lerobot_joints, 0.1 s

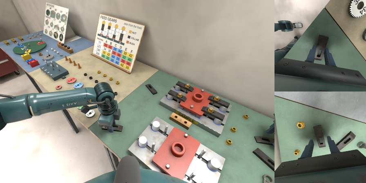R joints 65 88 -90 86 -89 65 -77, 347 -569 900, 0 0 -100, -97 25 0, 45. L joints 69 27 -93 92 -109 78 -34, 449 92 875, 0 0 -100, 98 -19 0, 28. Torso joints 474. Base. Camera 112 -4 1407, 72 -4 -69, -5 -100 0
{"right_j1.pos": 64.7, "right_j2.pos": 88.2, "right_j3.pos": -90.1, "right_j4.pos": 86.3, "right_j5.pos": -89.3, "right_j6.pos": 64.7, "right_j7.pos": -77.5, "right_grip.pos": 41, "left_j1.pos": 69.4, "left_j2.pos": 27.4, "left_j3.pos": -92.8, "left_j4.pos": 91.9, "left_j5.pos": -109.0, "left_j6.pos": 78.4, "left_j7.pos": -34.1, "left_grip.pos": 25, "t1.pos": 474.2, "forward.pos": 0.0, "left.pos": 0.0, "turn_left.pos": 0.0}

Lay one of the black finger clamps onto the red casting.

{"right_j1.pos": 64.7, "right_j2.pos": 88.3, "right_j3.pos": -90.1, "right_j4.pos": 86.4, "right_j5.pos": -89.3, "right_j6.pos": 64.6, "right_j7.pos": -77.5, "right_grip.pos": 41, "left_j1.pos": 70.4, "left_j2.pos": 27.9, "left_j3.pos": -92.3, "left_j4.pos": 93.1, "left_j5.pos": -108.2, "left_j6.pos": 79.5, "left_j7.pos": -33.7, "left_grip.pos": 13, "t1.pos": 474.3, "forward.pos": 0.0, "left.pos": -0.1, "turn_left.pos": 0.0}
